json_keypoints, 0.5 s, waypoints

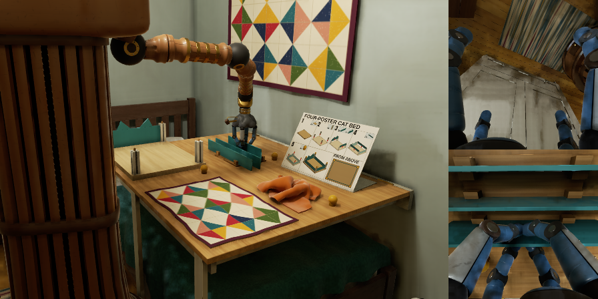R 539 -808 68, 0 0 -100, 90 -44 0, 5, tips 0 -12 178, 11 -2 177, -2 13 178, -13 2 178. L 664 327 40, 0 0 -100, 0 -100 0, 195, tips 0 110 179, 110 0 179, 0 -110 179, -110 0 179. Base. Camera -1393 -290 645, 94 -20 -29, -20 -98 2
{"right": {"points": [539.5, -808.4, 187.8, 527.9, -802.8, 67.9, 550.6, -813.7, 67.8], "thumb": [0.0, -12.0, 177.6], "index": [10.9, -1.6, 177.2], "middle": [-2.1, 12.7, 177.8], "ring": [-12.7, 2.2, 178.2]}, "left": {"points": [663.9, 327.3, 159.5, 664.0, 219.8, 39.4, 664.0, 435.2, 39.7], "thumb": [0.0, 109.7, 178.8], "index": [109.8, 0.0, 178.8], "middle": [0.0, -109.8, 178.8], "ring": [-109.8, 0.0, 178.8]}, "base": [0.0, 0.0, 0.000]}

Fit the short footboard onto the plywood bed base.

{"right": {"points": [539.8, -808.1, 196.5, 530.8, -803.8, 76.5, 548.9, -812.3, 76.6], "thumb": [-1.0, 10.0, 162.6], "index": [-18.1, 4.5, 155.2], "middle": [0.9, -19.2, 154.0], "ring": [20.3, -4.9, 153.1]}, "left": {"points": [663.7, 327.5, 159.5, 663.8, 219.8, 39.6, 663.9, 435.2, 39.5]}, "base": [-0.1, 0.0, 0.000]}
